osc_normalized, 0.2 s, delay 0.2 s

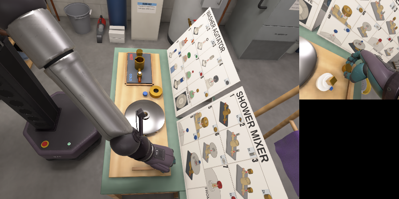R 602 -426 34, 0 0 -100, 99 -14 0, 24, tips 15 28 124, 24 68 125, 6 66 125, -9 40 58, -21 39 53. Base. Camera 506 -571 668, 10 53 -84, 100 -4 9

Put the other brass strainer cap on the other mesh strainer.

[-0.022, 0.145, 0.204, -0.001, 0.000, 0.292, 0.83, 0.000, 0.007, 0.000, 0.000, -0.007, -0.001, 0.000, 0.000, 0.000, -0.006, 0.004, -0.002, -0.002, 0.007, -0.005, 0.000, 0.000, 0.000]
